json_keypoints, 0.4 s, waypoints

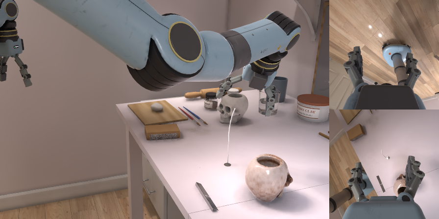R 595 -470 941, 40 36 -84, 30 -92 -25, 104. L 502 241 929, 0 0 -100, 0 -100 0, 104. Camera -248 -659 1222, 85 41 -33, 44 -90 0
{"right": {"points": [546.9, -512.9, 1042.4, 576.9, -412.7, 956.9, 613.5, -527.0, 925.8]}, "left": {"points": [501.8, 240.5, 1049.3, 502.1, 178.7, 929.2, 502.2, 302.7, 929.4]}}

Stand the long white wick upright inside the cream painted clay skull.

{"right": {"points": [554.8, -497.3, 1039.7, 585.5, -395.4, 956.6, 617.8, -509.6, 920.9]}, "left": {"points": [501.6, 240.9, 1049.6, 501.9, 179.0, 929.6, 501.9, 303.0, 929.7]}}
